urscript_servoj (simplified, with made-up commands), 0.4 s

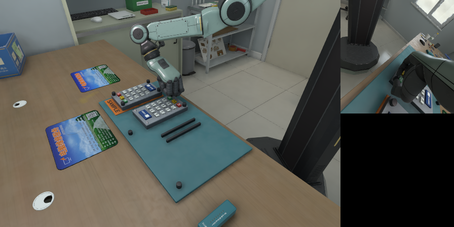R joints 10 42 39 24 -111 -140, 599 -28 39, -1 1 -100, -67 74 2, 4, tips 22 39 129, 24 73 131, 8 53 90, -13 48 80. Torso joints 670. Base. Camera 656 705 522, -6 -78 -62, -100 9 -2
servoj([0.1730, 0.7266, 0.6891, 0.4127, -1.9405, -2.4370])
rq_move(246)
set_thumb([0.022, 0.039, 0.129])
set_index([0.024, 0.073, 0.131])
set_middle([0.008, 0.053, 0.090])
set_ring([-0.013, 0.048, 0.080])
set_torso([0.670])
set_base([0.000, 0.000, 0.0000])

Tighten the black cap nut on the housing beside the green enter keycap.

servoj([0.2533, 0.5632, 0.9845, 0.5944, -1.8551, -2.0008])
rq_move(255)
set_thumb([0.023, 0.042, 0.128])
set_index([0.025, 0.068, 0.129])
set_middle([0.008, 0.053, 0.089])
set_base([0.000, 0.000, -0.0002])
